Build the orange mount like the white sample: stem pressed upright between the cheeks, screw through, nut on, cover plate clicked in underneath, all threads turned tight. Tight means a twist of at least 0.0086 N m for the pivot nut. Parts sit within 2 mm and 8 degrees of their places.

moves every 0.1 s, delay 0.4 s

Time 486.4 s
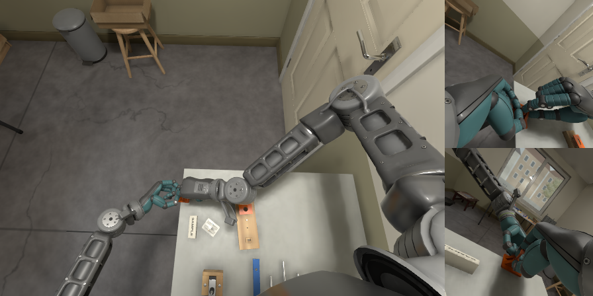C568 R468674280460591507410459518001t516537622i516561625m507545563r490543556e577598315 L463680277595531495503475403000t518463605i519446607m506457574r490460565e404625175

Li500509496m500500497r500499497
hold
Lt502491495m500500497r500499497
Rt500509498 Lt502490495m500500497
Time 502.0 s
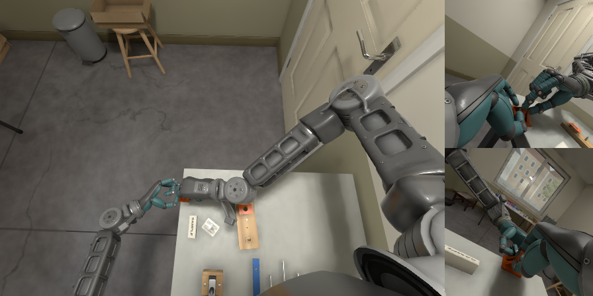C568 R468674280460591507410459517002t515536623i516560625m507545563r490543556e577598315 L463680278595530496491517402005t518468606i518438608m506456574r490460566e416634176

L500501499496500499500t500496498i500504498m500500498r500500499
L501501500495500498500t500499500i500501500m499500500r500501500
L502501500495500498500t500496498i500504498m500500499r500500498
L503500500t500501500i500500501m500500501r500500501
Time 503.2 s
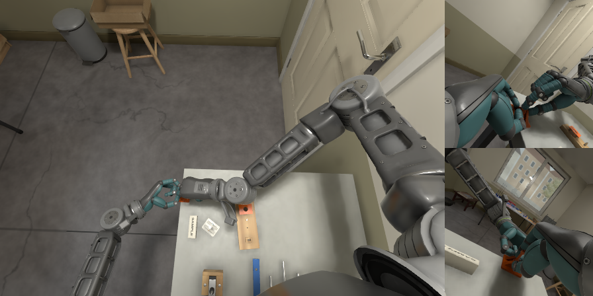C568 R468674280460591507410459517002t515536623i516560625m507545563r490543556e577598315 L464680278596527495492509401000t518463605i519443606m506457573r490460564e415634176

Lt501492496i501506497m500500497r500499497
Li501507497m500500497
Lm500500497r500499498
Lr500499498
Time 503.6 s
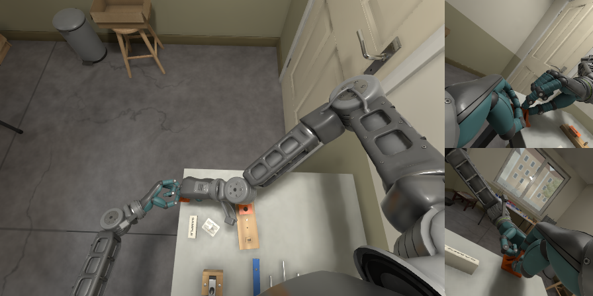C568 R468674280460591507410459517002t515536623i516560625m507545563r490543556e577598315 L464680278596527495492509401000t518462605i520445606m506457568r490460560e415634176

Lm500499498
L502500499501501500500
L502500500505503500500t501491496m500499499r500499499
L502500500510505501500
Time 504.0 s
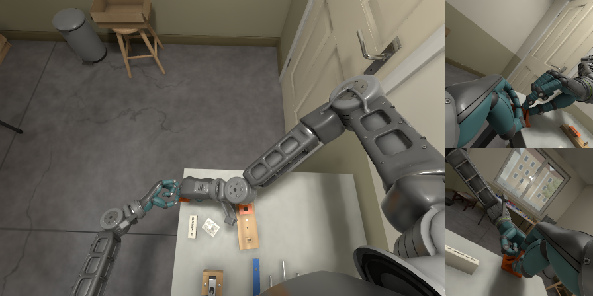C568 R468674280460591507410459517002t515536623i516560625m507545563r490543556e577598315 L464680278596527495493509401000t518462605i520446606m506457564r490458557e415634176

L502499500512506502500
L502499500511506502500
L502500500507504501500
L502500499503502500500
L502500499
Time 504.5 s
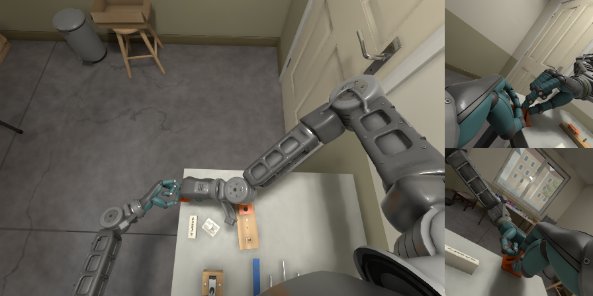C568 R468674280460591507410459517002t515536623i516560625m507545563r490543556e577598315 L464680278596528494489516402000t518462606i520446606m506455563r490457556e416635177

hold
Lt502491495i501508495m500500501
Lt500500499i500499499m500500502r500500502
Lt499504500i500495500m500500503r500501502
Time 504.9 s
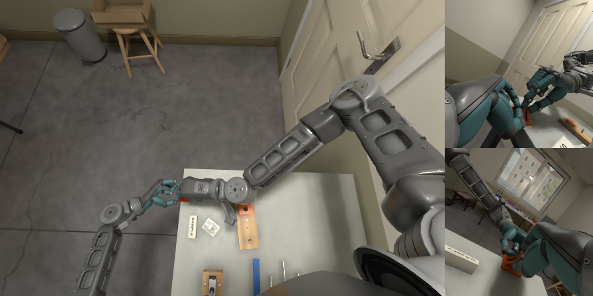C568 R468674280460591507410459517002t515536623i516560625m507545563r490543556e577598315 L463680278595531491483526405000t518461606i520446606m506455563r490457556e418636180

Lt500504500r500501503
Lt502504501i499496501m500500502
Li498499501m500500502r500500502
hold
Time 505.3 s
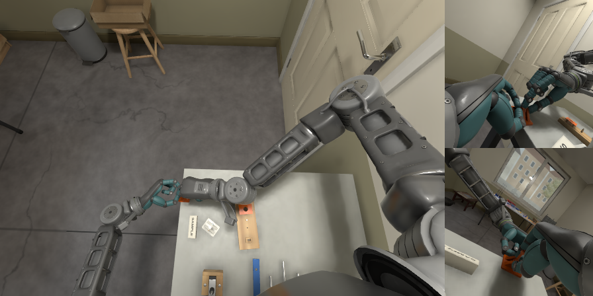C568 R468674280460591507410459517002t515536623i516560625m507545563r490543556e577598315 L464680278595531491483526405000t518461606i520446606m506455564r490457556e418636180

Lt501499500i499503500r500500501
Lt501493498i501508498m500500501
Lt500487496i502512496r500500501
Lt498488496i502512495m500500501
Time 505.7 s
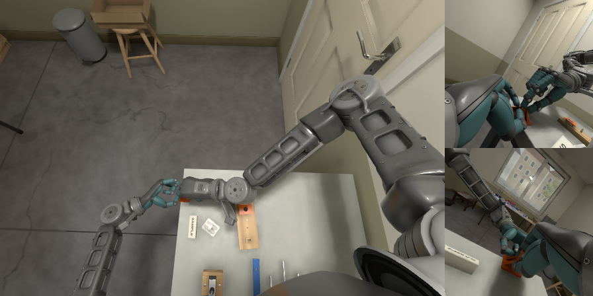C568 R468674280460591507410459517002t515536623i516560625m507545563r490543556e577598315 L464680278595531491483526405002t519465606i519441606m506456567r490458559e418636180

Lm500500501
hold
Lt499490494m500500501
Lr500501501
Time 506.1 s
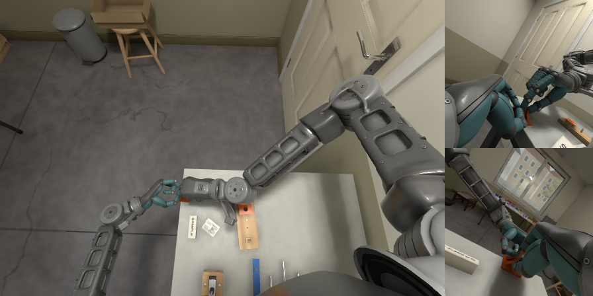C568 R468674280460591507410459517002t515536623i516560625m507545563r490543556e577598315 L464680278595531491483526405000t520462606i519446606m506456568r490458560e418636180

hold
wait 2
Lt500489494
Lt502489494
Lt501494496i498504497
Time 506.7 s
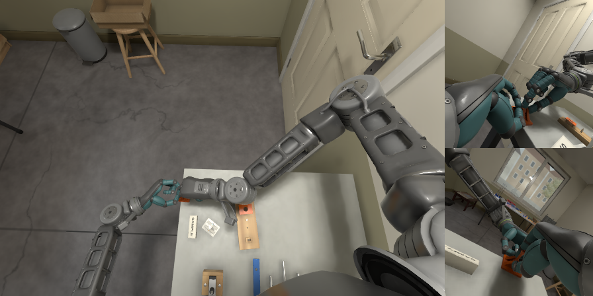C568 R468674280460591507410459517002t515536623i516560625m507545563r490543556e577598315 L463680278595531491483526405000t518461607i522447606m506456569r490459562e418635180

Lt500501498i498498499
Lt500504499i499494500
Lt500504500
hold
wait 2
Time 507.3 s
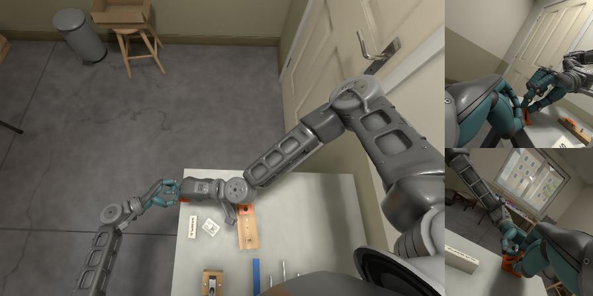C568 R468674280460591507410459517002t515536623i516560625m507545563r490543556e577598315 L464680278595531491482526405000t518461605i520446605m506456569r490459562e418636180

Lt500501500
Lt500501501i499500501m500501503r500501502
Lt500502501i499499502m500501505r500501504
Lt499503501i499498502
L500501499499499500500t499506501i498494501
L499501499497497500500t499507501i498494501r500500501
L498500499494494501500i499497500
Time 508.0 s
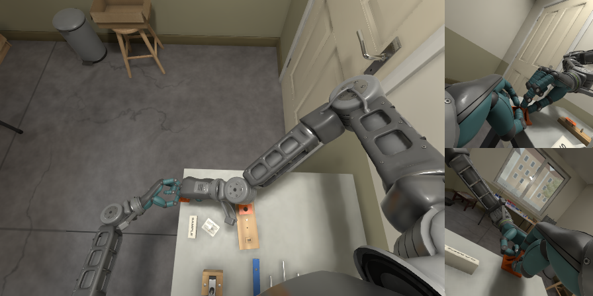C568 R468674280460591507410459517002t515536623i516560625m507545563r490543556e577598315 L464680278595531491483526405001t518464605i519441606m506456571r490460563e418636180

L499500498492492501500t499504501
L499500499494493501500i500501500e493495489
Lt499500500
hold
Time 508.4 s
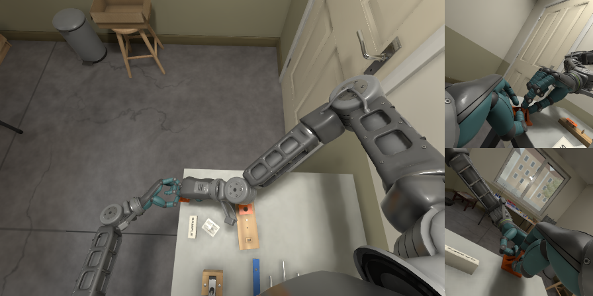C568 R468674280460591507410459517002t515536623i516560625m507545563r490543556e577598315 L463680278595531492484524404008t518469606i518436608m506457574r490460566e417635179

L501500500500500500500t500498500
Li500501500
L500500499496501499500t501495500i501505500
L499501499490502496500
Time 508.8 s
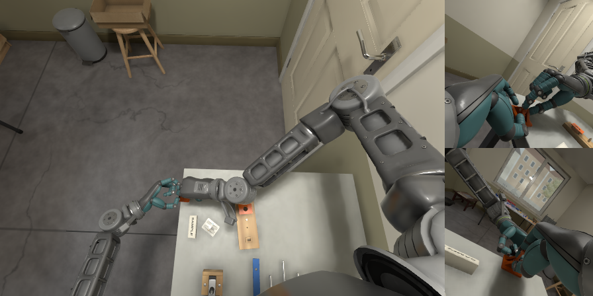C568 R468674280460591507410459517002t515536623i516560625m507545563r490543556e577598315 L463680278595532498492516402011t517472607i518436608m506457574r490460566e415634175

L499501500486500495500t500496500i500505500
L499500500486497494500i500502500
L500501499487495494500t500498500
L500501498488494495500t500501499i500501499
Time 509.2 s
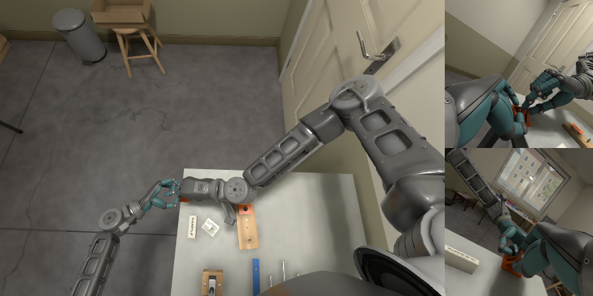C568 R468674280460591507410459517002t515536623i516560625m507545563r490543556e577598315 L463680278595530496492512401006t517469607i518439608m506457574r490460566e414633175

L501500499490494496500t501499498i501504498m500500499r500500499
L501500499491495497500t500500499i500501500m500499500r500499500
L502501499493497498500t500497499i500503499m500500499r500500499
L503501499t500499501i500498501m500500501r500500501
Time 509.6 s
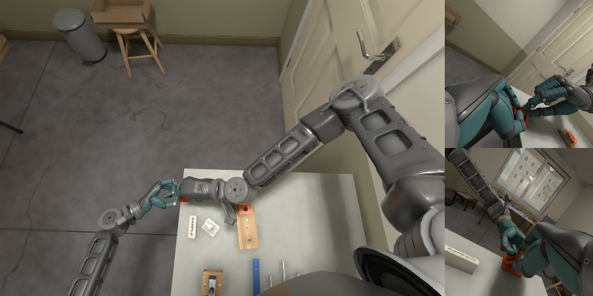C568 R468674280460591507410459517002t515536623i516560625m507545563r490543556e577598315 L463680278598521495497492400001t517465607i518441608m506457574r490460566e412632176

L503500500
L503500500
Li499498501
hold
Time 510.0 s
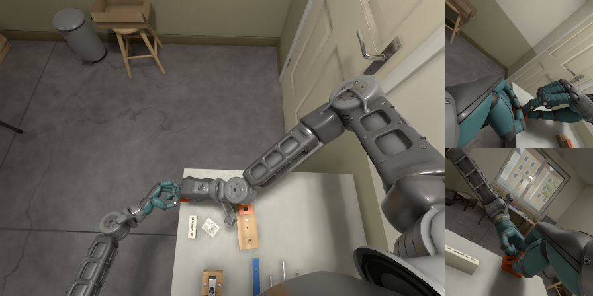C568 R468674280460591507410459517002t515536623i516560625m507545563r490543556e577598315 L463680277599517499502481402000t518464605i519444607m506456574r490460565e411631173

hold
L502501499
Li499498501
hold
L502501497
L502501496
Rt501509498i503484494 L502501496
hold
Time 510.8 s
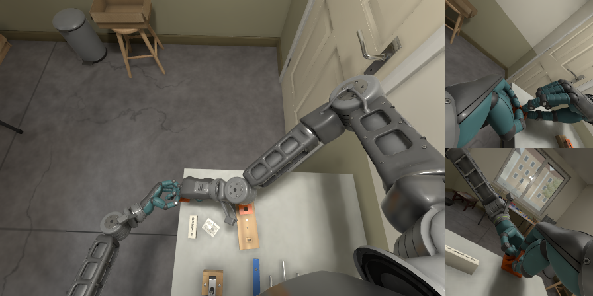C568 R468674280460591507410459517002t515536623i516560625m507545563r490543556e577598315 L464680277599517499502481402000t518464606i518442608m506457575r490460566e411631173

L502501497
hold
Li500501500
hold
L502501499
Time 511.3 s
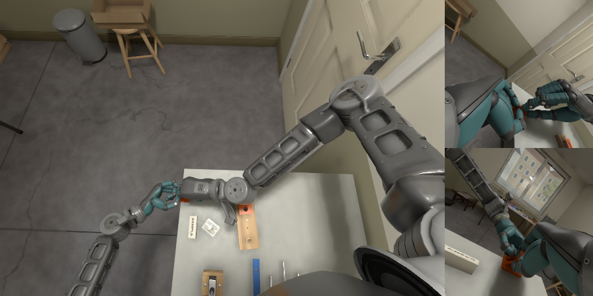C568 R468674280460591507410459517002t516536623i516560625m507545563r490543556e577598315 L464679277599517499502481402001t518464606i518440608m506456575r490460566e411630172

L500501500
Lt500499499i500502499m500500499r500500499
L501501500t500496498i501504498m500500497r500500497
Lt499500500i500501500m499500500r499500500
L502500499t500501501i500499501m500500501r500500501
L501500498
L501500498i499498501
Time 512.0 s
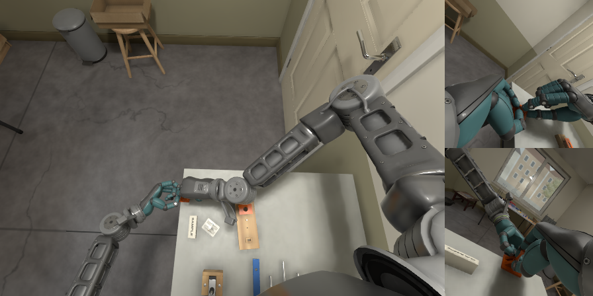C568 R468674280460591507410459517001t516536623i516560625m507545563r490543556e577598315 L463680277599517499502481402000t518464606i518442608m506457574r490460566e411630173

L501500498
Lt500501500i499499501
hold
hold
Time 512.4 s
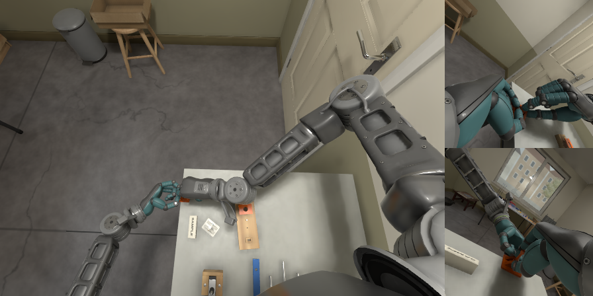C568 R468674280460591507410459518002t516536623i516560625m507545563r490543556e577598315 L464680277599517499502481402000t518463606i519442607m506457574r490460566e411630172

Lt500496500
L501501500499499500500
Lt500496500
L502501501499500501500t500497500i500499500
Lt500497500
L502501501499500500500t500500501
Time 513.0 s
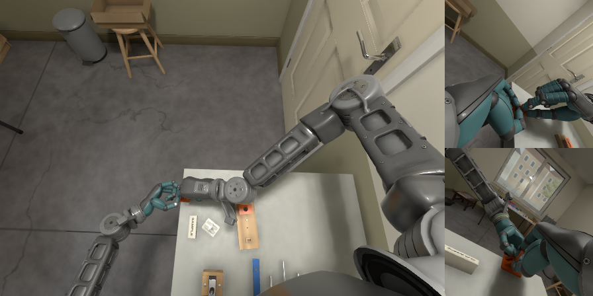C568 R468674280460591507410459518002t516536623i516560625m507545563r490543556e577598315 L464679277599517499502481402000t518462606i518442608m507457574r490460566e411630172

Lt500499499i500503499m500500499r500500499
L502501502t501496497i501506498m500500497r500500497
Lt501492495i501508496
Lm500500497r500500497
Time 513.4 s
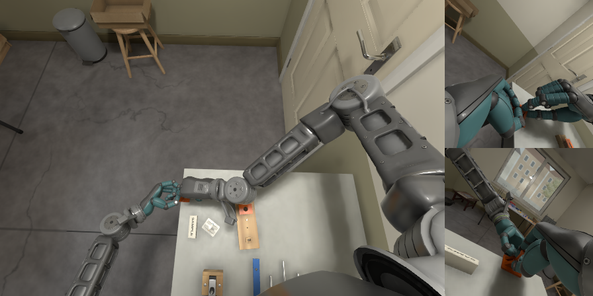C568 R468674280460591508410459518002t516536623i516560625m507545563r490543556e577598315 L464680277598518499503480402000t518459606i519442607m507457574r490460566e410630172

Li501507496m500500497r500500497
Lm500500497r500500497
L502501500501500500500m500500497r500500497
L502501500506503499500
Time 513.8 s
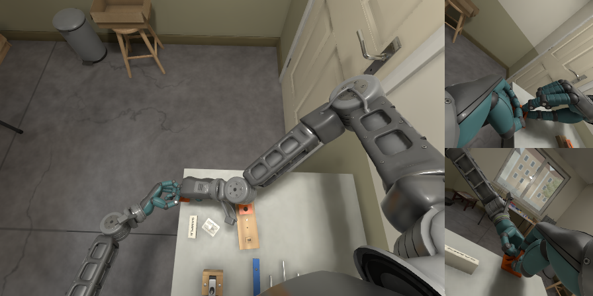C568 R468674280460591508410459518002t516536623i516560625m507545563r490543556e577598315 L464680277598518499503479402000t518461606i519444607m507457571r490460563e410630173

L502501500512506498500m500500497r500499497
L502501501516508499500
L501500501516508500500t501491495m500500497e510508514
L501500500510505500500m500499498r500499499
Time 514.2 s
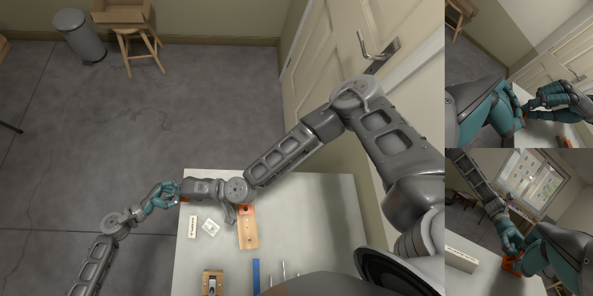C568 R468674280460591508410459518002t516536623i516560625m507545563r490543556e577598315 L464680277598518500503480402000t518460606i519444607m507456568r490460560e411630173

L501500500504502500500
Lt500492495i501506497m500499499r500499499
Lt500491495i501507497
Lt500493496i501505497
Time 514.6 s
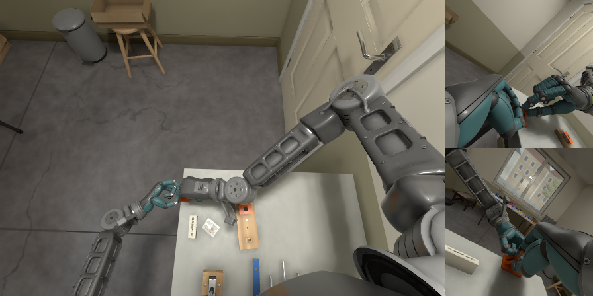C568 R468674280460591508410459518002t516536623i516560625m507545563r490543556e577598315 L464680277598517493493500400000t518460606i519444607m507456565r490459557e415634177

Lt500498499i500502499
Lt500501500i500499500
Lt500504500i500497500
Lt500506500i499494500
Lt500510501i499492501m500501505r500502505
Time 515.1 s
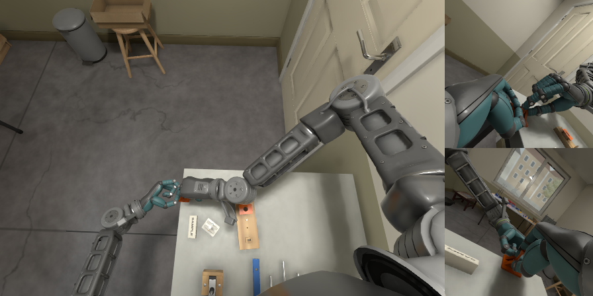C568 R468674280460591508410459518002t516536623i516560625m507545563r490543556e577598315 L464680277598517492491503400000t518460606i519444607m507455563r490457556e416634178

Lt499509501m500502507r500503506
Lt499507501i500498501m500502508r500502507
Lt499504500m499500506r500500505
L499500500500500501500t500502500m499499504r500500504
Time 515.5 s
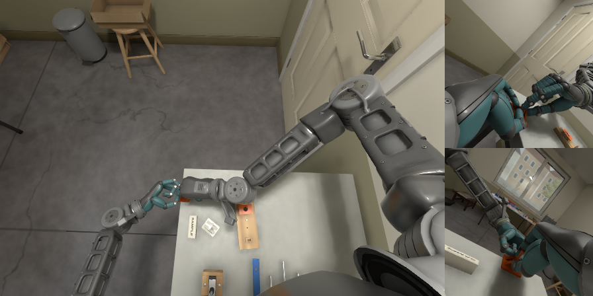C568 R468674280460591507410459517002t516536623i516560625m507545563r490543556e577598315 L464680277598517492491503400005t518466606i518438607m507456564r490458557e416634178

L498500500501500502500t500495498i500504498m500499501r500500501
L498500500505499505500t501490497i501507497m500500497r500500497
L498500501508498508500t501489496i501508496r500500497
L499500500508498509500t500502502i500497502m500500502r500500502
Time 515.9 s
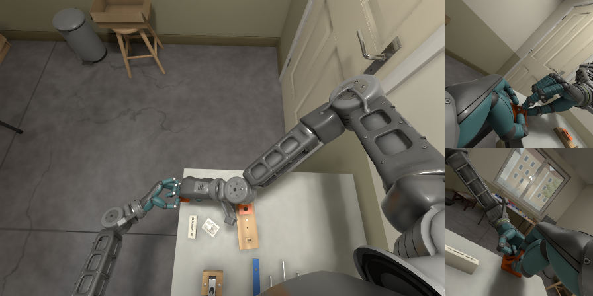C568 R468674280460591507410459517001t516536623i516560625m507545563r490543556e577598315 L464680277598518492491503400012t517473606i518436608m506457573r490460565e416634178

L500499500508499508500m500500502
Lm500500502
Li499498500m500500502
hold
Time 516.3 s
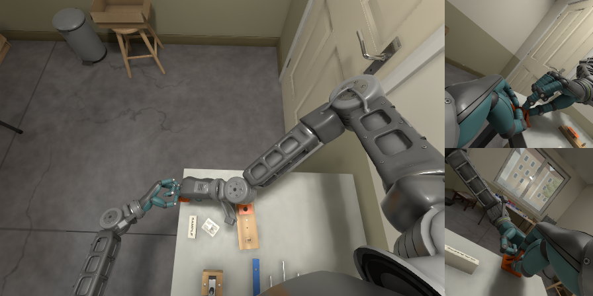C568 R468674280460591507410459517001t516536623i516560625m507545563r490543556e577598315 L463680278596526495492510401000t518463603i519443605m506457570r490460563e416634177

L499500499500500500500
L500500499499500500500t500495499i501505500
L499500499493500499500
L499500499487500497500t500496500i501505500
L499500498484498496500i500502500e488491500
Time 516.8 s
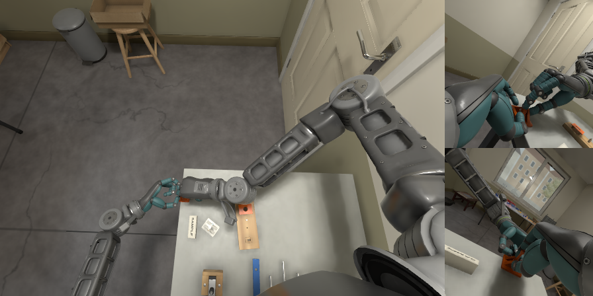C568 R468674280460591507410459517001t516536623i516560625m507545563r490543556e577598315 L463680278595532497492515402009t518470607i518436608m506457574r490460566e416634175

L500500498485495495500t500499500
L500501497486493496500t500501499i500502499m500500499
L501501497487493496500t500499500i500501500m500499500
L501500498490494497500t500498499i500503499m500500499r500500499
